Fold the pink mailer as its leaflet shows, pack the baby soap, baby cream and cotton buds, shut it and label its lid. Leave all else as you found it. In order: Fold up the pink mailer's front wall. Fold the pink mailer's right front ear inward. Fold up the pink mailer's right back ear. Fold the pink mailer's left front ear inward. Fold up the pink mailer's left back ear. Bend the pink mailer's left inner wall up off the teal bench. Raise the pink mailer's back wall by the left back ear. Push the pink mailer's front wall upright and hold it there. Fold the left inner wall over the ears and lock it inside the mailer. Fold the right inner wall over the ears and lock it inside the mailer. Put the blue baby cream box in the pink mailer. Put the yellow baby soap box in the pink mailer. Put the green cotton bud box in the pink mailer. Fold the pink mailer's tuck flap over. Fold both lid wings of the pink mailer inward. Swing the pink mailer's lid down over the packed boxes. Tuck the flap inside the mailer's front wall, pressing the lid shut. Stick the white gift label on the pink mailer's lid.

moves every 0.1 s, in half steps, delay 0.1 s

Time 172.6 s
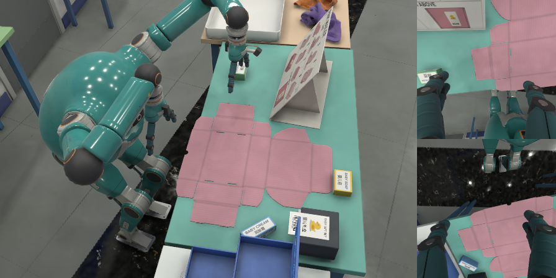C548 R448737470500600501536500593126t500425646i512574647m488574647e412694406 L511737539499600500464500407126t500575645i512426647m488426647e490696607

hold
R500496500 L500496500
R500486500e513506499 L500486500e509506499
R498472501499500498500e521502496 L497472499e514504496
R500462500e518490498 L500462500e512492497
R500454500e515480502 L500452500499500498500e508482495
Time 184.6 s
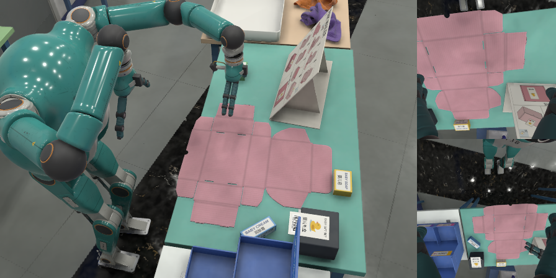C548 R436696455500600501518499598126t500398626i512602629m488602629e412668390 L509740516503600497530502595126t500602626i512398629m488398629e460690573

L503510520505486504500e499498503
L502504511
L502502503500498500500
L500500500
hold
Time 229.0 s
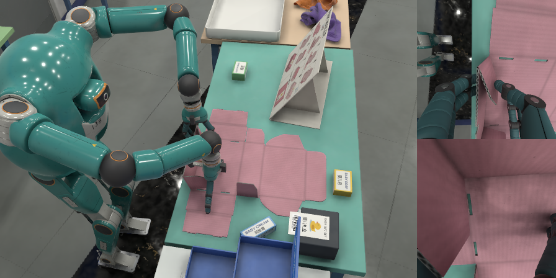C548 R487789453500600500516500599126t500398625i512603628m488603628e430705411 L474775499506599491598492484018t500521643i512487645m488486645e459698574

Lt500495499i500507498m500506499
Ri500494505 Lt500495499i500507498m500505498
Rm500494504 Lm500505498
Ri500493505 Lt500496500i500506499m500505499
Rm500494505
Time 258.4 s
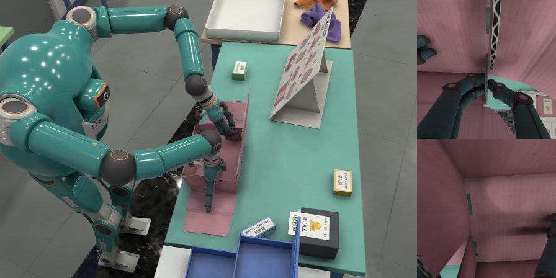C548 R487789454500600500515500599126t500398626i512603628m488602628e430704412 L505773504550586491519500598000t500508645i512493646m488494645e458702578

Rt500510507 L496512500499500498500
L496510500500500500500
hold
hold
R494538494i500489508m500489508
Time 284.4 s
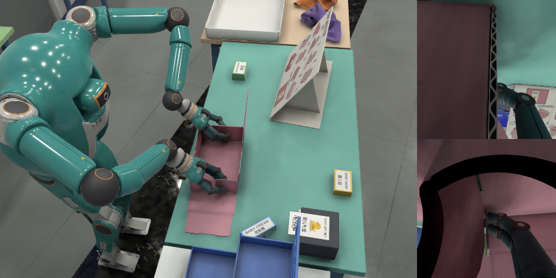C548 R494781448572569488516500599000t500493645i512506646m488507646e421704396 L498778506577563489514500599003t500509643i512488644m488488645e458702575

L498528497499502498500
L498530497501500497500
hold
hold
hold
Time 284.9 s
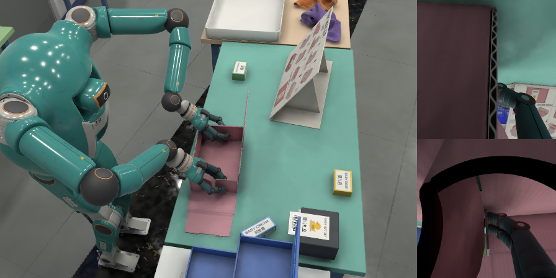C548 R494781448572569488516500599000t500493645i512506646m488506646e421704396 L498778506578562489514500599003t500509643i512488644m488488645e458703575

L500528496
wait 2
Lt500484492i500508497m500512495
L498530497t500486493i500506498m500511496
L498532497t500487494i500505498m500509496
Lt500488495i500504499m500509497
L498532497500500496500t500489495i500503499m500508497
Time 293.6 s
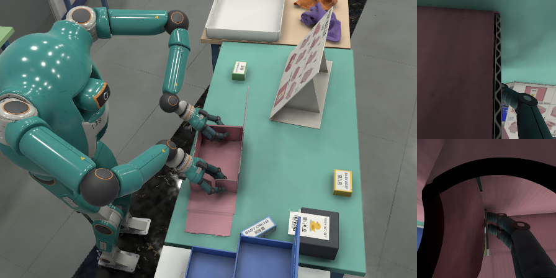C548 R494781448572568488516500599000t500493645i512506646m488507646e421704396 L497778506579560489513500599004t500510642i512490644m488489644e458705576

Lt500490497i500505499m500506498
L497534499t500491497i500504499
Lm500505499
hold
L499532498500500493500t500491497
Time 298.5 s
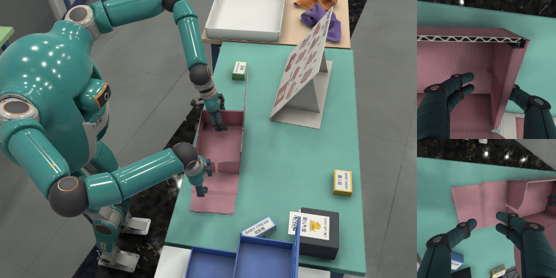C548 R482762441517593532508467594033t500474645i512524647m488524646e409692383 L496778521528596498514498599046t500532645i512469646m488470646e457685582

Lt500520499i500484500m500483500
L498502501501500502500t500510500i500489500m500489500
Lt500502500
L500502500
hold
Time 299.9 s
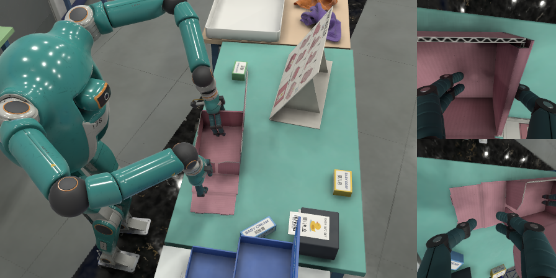C548 R482762441517593532508467594033t500474645i512524647m488524646e409692383 L495779520523597498514498599080t500550645i512452646m488453647e458685580

L500508500
L500508500
L500510500
L500510500
L500510500
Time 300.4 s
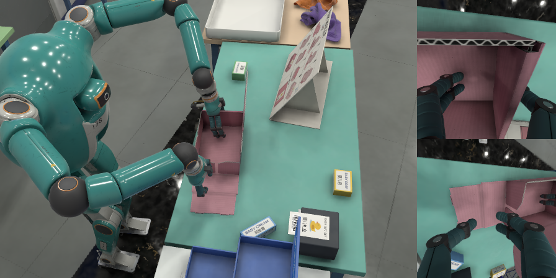C548 R482762441517593532508467594033t500474645i512524647m488524646e409692383 L495781520523597499514498599080t500550645i512452646m488453647e458687580

L500508500
L500500500
hold
L500500500
hold
hold
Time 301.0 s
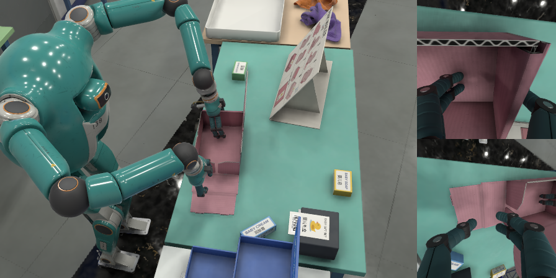C548 R482762441517593532508467594033t500474645i512524647m488524646e409692383 L495781520523597498514498599080t500550645i512452646m488453647e458687580

hold
L500502500
L500512500
L500522500
L499530503i500499501
L500532504
Li500497503
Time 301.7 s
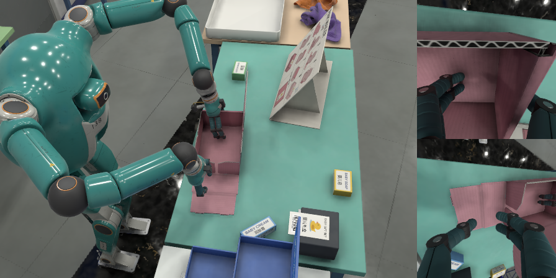C548 R481762441517593532508467594033t500474645i512524647m488524646e409692383 L495782519524597496514501599079t500549645i512455644m488453647e458688580

L500526507i500496503
L499526506509498499500i500495504
L499526506i500495504
Li500494504
Li500493504
hold
Li500492503
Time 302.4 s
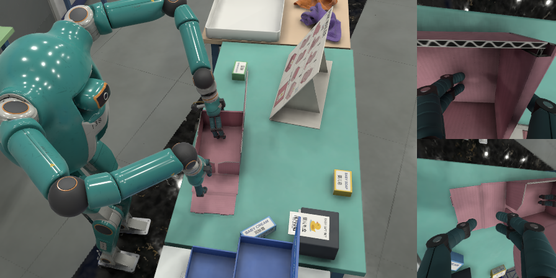C548 R481763441517593532508467594033t500474645i512524647m488524646e409692383 L495782519523597494514503599079t500549645i512455646m488453647e457689581

R505500497
R507506489 Li500491503
R510516478503498501500 L500528504i500490503
R514530465504496500500 L500526504
R516542457 Li500489502
R514550463503498501500
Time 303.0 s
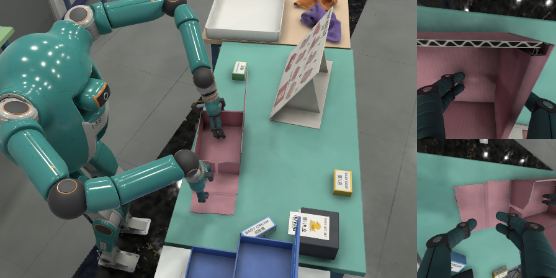C548 R483766436517593534506465593033t500474645i512524647m488524646e408695382 L495782519523597494514503599079t500549645i512454647m488453647e457688581

R513552471504498500500 Li500489501
R508546483502498499500 L499526503i500488501
R506536491 Li500488501
R503526498 Li500488501
R503518501 Li500488501
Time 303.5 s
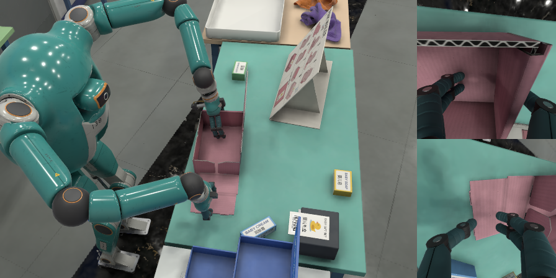C548 R485778430516592535505463593033t500474645i512524647m488524646e408703382 L495782519523597495514502599079t500549645i512454647m488453647e457688582

Li500487500
hold
hold
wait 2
Li500487500
R505502497
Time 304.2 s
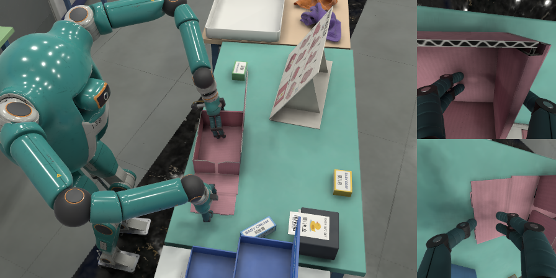C548 R485780430517592535505464593033t500474645i512524647m488524646e408704383 L495782519523597495514502599080t500549645i512452646m488453647e457688581

L500526500
Li500487501
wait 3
R503506498
R503510498 L498528501
R503512501
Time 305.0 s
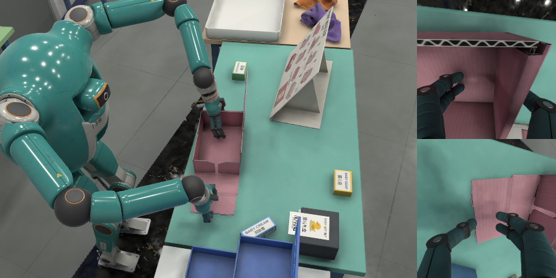C548 R485781429517592535505464593033t500474645i512524647m488524646e409704383 L495782519523597495514502599080t500549645i512452646m488453647e457688581

R503512501
R502512499 Li500486501
R502502499
Rt500499501
Rt500499501
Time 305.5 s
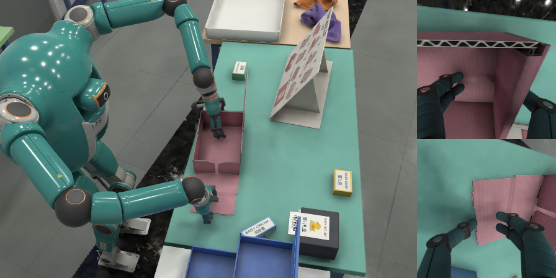C548 R485782430516592535505464593032t500475645i512524647m488524646e409705383 L495782520523597495514502599080t500549645i512452646m488453647e457688582

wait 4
R504502502
R505504504t500499500
R504504507
R504504507
R503504508
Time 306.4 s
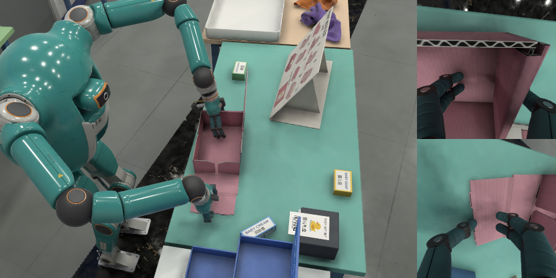C548 R485782431517592535505464593032t500474645i512524647m488524646e409705383 L495782520523597495514502599080t500549645i512452646m488453647e457688582

R503504508
R503504508t500499501
R504506510
hold
Rt500502500 Li500486501
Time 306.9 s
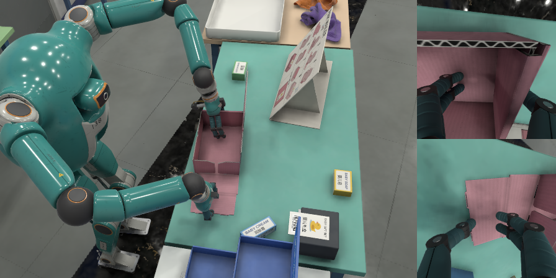C548 R485781432517592535505464593035t500472646i512524647m488524646e410705384 L495782520523597495514502599080t500549645i512452646m488453647e457688582

hold
Rt500503500
hold
R504508510
R505508511t500504499
Li500485501
R505510511t500506499
R505508511 L500528500
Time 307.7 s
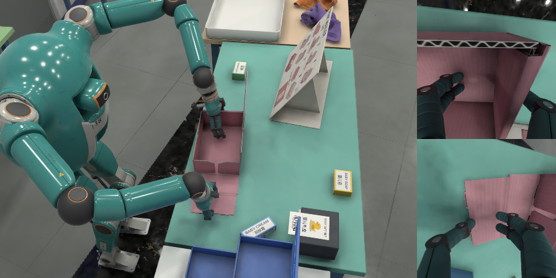C548 R485782432517593534505465594035t500471646i512524647m488524646e410705384 L495782520523597495514502599080t500549645i512452647m488453647e457688582

R505506511t500507499
R503502512
R503498512t500508499
R504494514t500509498
R505486516t500511498 Li500484500
R504478518t500512497 L500526500
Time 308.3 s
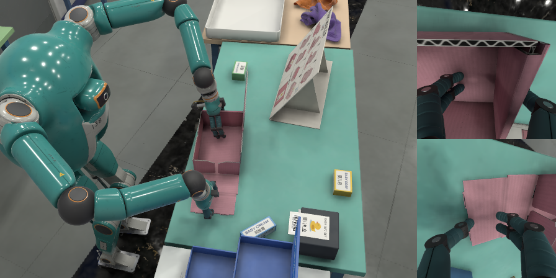C548 R485780433516593534505465594038t500469647i512524647m488524646e410704384 L495782519523597495514502599080t500549645i512453647m488453647e457688582

R505476523t500514497
R505474527t500516497
R505472530t500517496 L500528500
R506474532t500519496
R506480532t500520495 Li500483500
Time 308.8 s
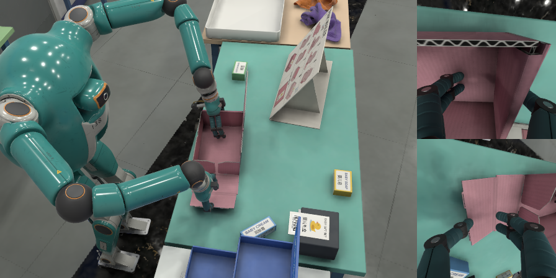C548 R486773435517593533505466594039t500468647i512524647m488524646e410701384 L495782519523597495514501599080t500549645i512453647m488453647e457688581

R505490527t500521495
Rt500520495 Li500483499
Rt500519495
hold
hold
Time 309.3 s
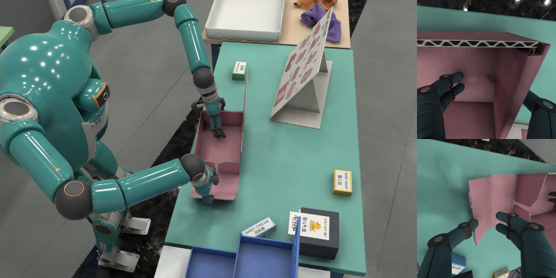C548 R486769436517593533505466594028t500479644i512524647m488524646e411699384 L495782520523597495514501599080t500549645i512452646m488453647e457688581

R502508503503500501500t500509498 Li500483500
R498514501506498501500t500504500
R495518492508498502500t500498502
R493522481t500495503 L499526498
R493532478t500493503
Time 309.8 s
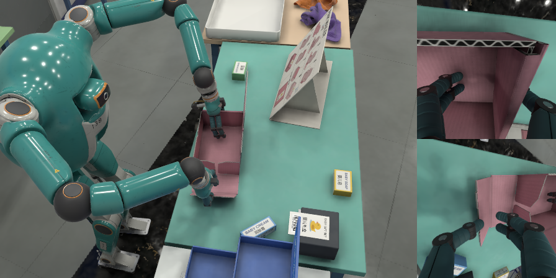C548 R485770435516592535505464593021t500486642i512524647m488524646e410699383 L495782520523597495514502599080t500549645i512451646m488453647e457688582

R499538475504500500500t500492502
R502538480t500492501
R502538492t500494501 Li500485500
R504530510t500496501
R505520523 Li500486500
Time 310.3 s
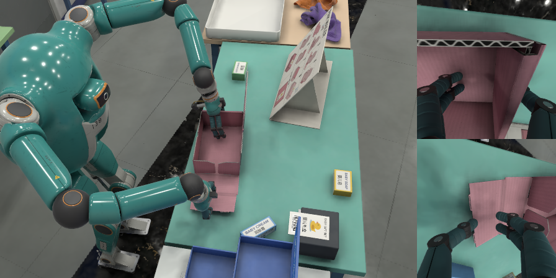C548 R484779431516591537505462592032t500475645i512524647m488524646e408704382 L495782520523597495514502599081t500549645i512450646m488453647e457688582

R505502535503500501500 L499528498
R508486547507498500500
R507468557513496499500t500511498e513492509
R508452566518496498500t500518497e509488506 Li500486501
R508444573522496498500t500527496e509492506
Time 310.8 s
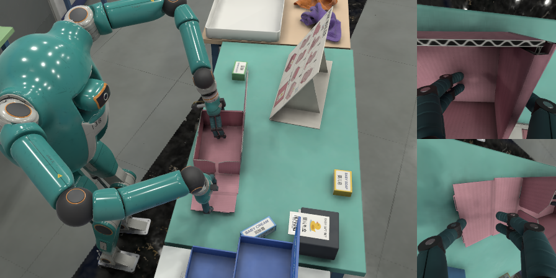C548 R485775438517590540504459591052t500455647i512524647m488524646e409704384 L495782519523597495514501599080t500549645i512453646m488453647e457688581

R507444576525496499500t500530495 Li500484500
R507452578523496500500t500532494 Li500483500
R504466582520496502500t500527494 Lt500496501
R509470560513498499500t500505500
R507472541t500491503 L493528497t500496501
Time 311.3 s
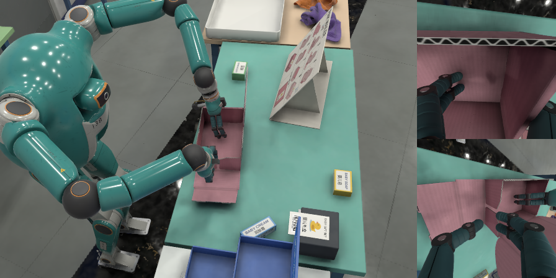C548 R487760457517583553501446584019t500488641i512524647m488524646e413702387 L496782520523597495513502599082t500551645i512450646m488453647e457688582

R501486509t500488504 Li500487500
R500496477503500501500t500491502 Lt500497500
R497506443t500495501 Lt500497500i500498501m500502500
R494510419e465498467 L493526497t500493500i500504501m500505500
R493506413503504501500e460494466 Lt500490500i500508501m500508500
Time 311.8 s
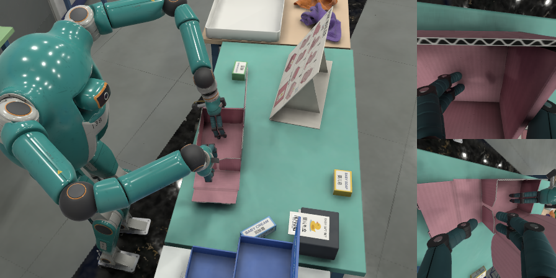C548 R486758452517582555501444583032t500475645i512524647m488524646e412702385 L496782520524597495513502599081t500549646i512450646m488453647e457688581

R492500420504510500500t500503500i500496500m500497500e457496465 L494528499t500491500i500506501m500505500
R492492434511522498500i500498500m500499500e449494464 Lt500494500i500504501m500501500
R492490449516532499500t500509497i500493498m500493498 Lt500495500i500503501m500498500
R494488464518538498500t500502500i500498500m500499500 L493528500t500497500i500502501m500497500
R492498476518538498500t500507498i500493498m500494499 L493530500t500497500i500501501m500496500
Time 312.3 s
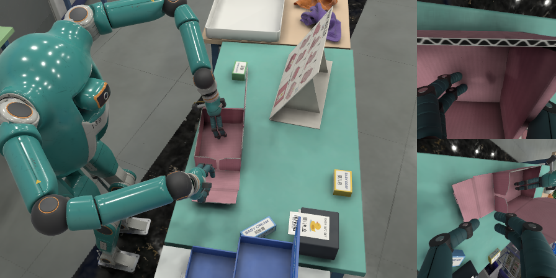C548 R484756433529576558516436575022t500481644i512520646m488520645e398700375 L496782519524597496513501599079t500550646i512450645m488458647e457688581

R496498486515528498500t500497502i500501501m500501502 Lt500498500
R499498491512518500500m500501501 Li500500502
Lt500498500m500498500
hold
R502504499500500500500
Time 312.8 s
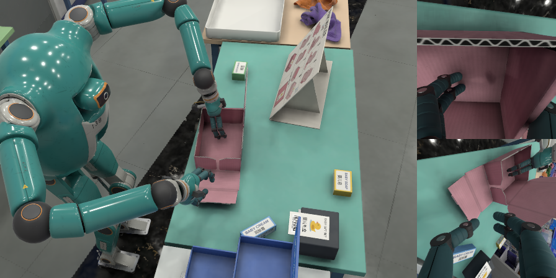C548 R483755431541570559528429564024t500479646i512520646m488520647e390699371 L496782519524597496513501599082t500551645i512450645m488454647e457688581

Lt500498500i500499502
R502502499
Rt500496500i500504500m500504500
R504510500496494500500
R507520500493486500500
R510534501487476501500i500502500
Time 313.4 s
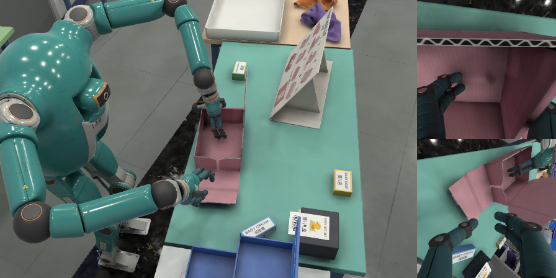C548 R483755431541570559527430566030t500476646i512523647m488523647e390700371 L496782519524597495513501599082t500551645i512451645m488454647e457688581

R514548500480466503500
R515558502480462503500
R515564505483464503500e551524536
R511564507487476501500
R507556512491486501500
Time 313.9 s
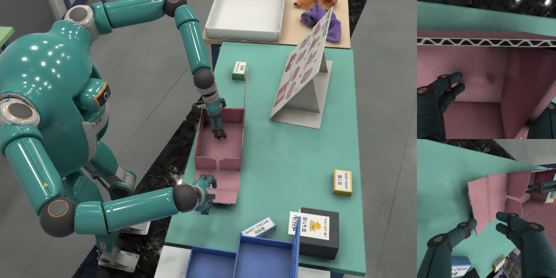C548 R485769431521580557506441581032t500475646i512524647m488524647e402706378 L496782519524597495513501599082t500551645i512451645m488454647e457689581

R504542518
R504526526
R506508532
R507490533
R507474533
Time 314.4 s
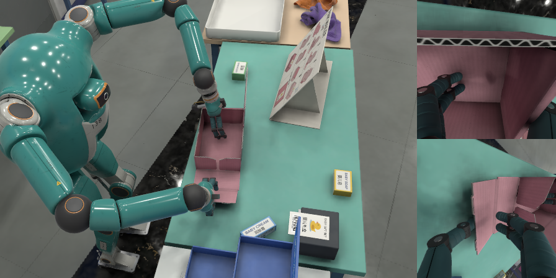C548 R486778437518582555501444583033t500474646i512524647m488524647e407711383 L496782519524597495513501599082t500551645i512451645m488454647e458689581

R505464535
R505460539
R505458546e518472510
R507462557
R509466563t500502499
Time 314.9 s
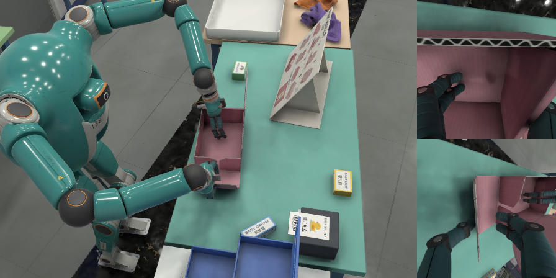C548 R487768448518582554501444583034t500473646i512524647m488524647e410706385 L496782519524597495513501599082t500551645i512451645m488454647e458689581

R507474564
R507476552 L494530501
R503482524t500502499
R501488490t500503500
R498496452
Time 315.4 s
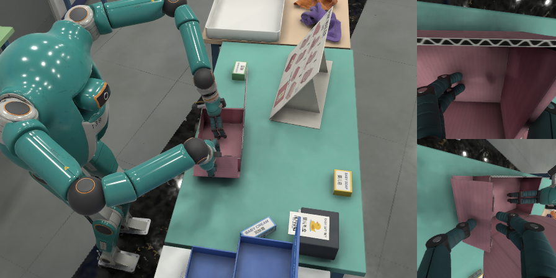C548 R489760461518582554501445583033t500474645i512525647m488524647e415702389 L496782519524597495513502599082t500551645i512451645m488454647e457689581

R496500425
R495498413504498502500e465496467
R496492415510498501500t500501500i500496500m500496500e468498471
R498488426517498501500t500505499i500496499m500496499
R501484441520496502500t500512496i500491497m500491497
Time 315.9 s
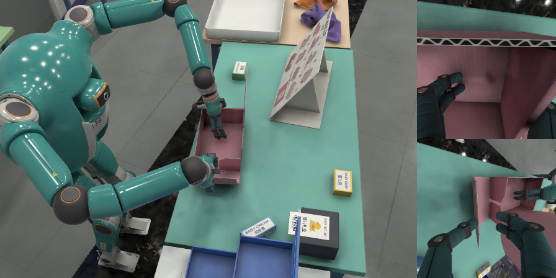C548 R487758443517580557501442581031t500476645i512524647m488523647e408702382 L496782519524597495513502599082t500551645i512451645m488454647e457689581

R503490460520496502500t500520492i500486495m500486495
R504494476515498502500t500500501i500499500m500500501
R504500491508500502500t500491504i500505503m500506503
R503500498503500501500
hold
